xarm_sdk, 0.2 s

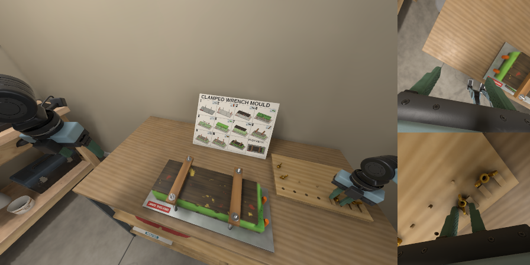R 389 -556 37, -1 0 -100, -77 -64 1, 22. L 426 359 269, 21 1 -98, 1 -100 -1, 90. Base. Head 0 40. Camera 153 0 583, 77 0 -64, 0 -100 0
right.set_servo_cartesian([389.3, -556.3, 37.4, 179.7, 0.4, -50.1])
right.set_gripper_position(174)
left.set_servo_cartesian([426.4, 358.8, 269.0, -179.5, -12.4, 0.2])
left.set_gripper_position(699)
base.move(0.0, 0.0, 0.0)
head.move(0.1, 40.0)

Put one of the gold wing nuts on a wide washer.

right.set_gripper_position(4)
left.set_servo_cartesian([426.3, 358.8, 268.9, -179.5, -12.4, 0.2])
